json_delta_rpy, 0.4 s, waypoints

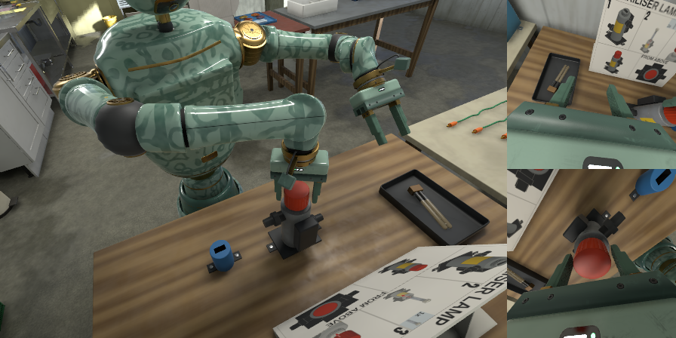R 525 54 181, 0 -1 -100, -70 -72 1, 69. L 569 312 249, 75 -13 -65, -18 -98 -1, 60. Base. Camera 798 -211 637, -62 36 -70, 57 82 -8

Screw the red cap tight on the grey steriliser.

{"right": {"position": {"x": 0.2, "y": 0.4, "z": -0.4}, "rotation": {"roll": -0.2, "pitch": -0.1, "yaw": -13.5}, "grip": 0.41}, "left": {"position": {"x": 0.0, "y": -0.1, "z": 0.0}}, "base": {"forward": 0.1, "left": 0.1, "turn_left": 0.0}}
